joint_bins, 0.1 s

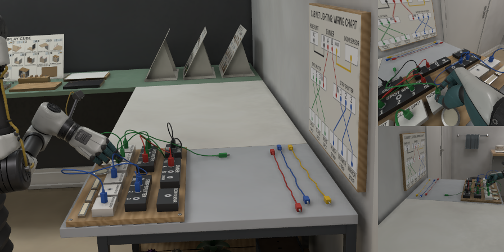R joints -14 6 111 -50 -101 147, 277 -421 885, 45 -52 -73, -75 -66 1, 2, tips 15 35 125, 16 58 126, 7 45 64, -10 42 57, -21 41 52. Torso joints 397. Base. Camera -1235 -674 1363, 97 2 -25, 1 -100 -6

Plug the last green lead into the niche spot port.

128 128 127 128 129 129 0 128 128 128 128 128 128 128 128 128 128 128 128 128 128 128 128 128 128 128
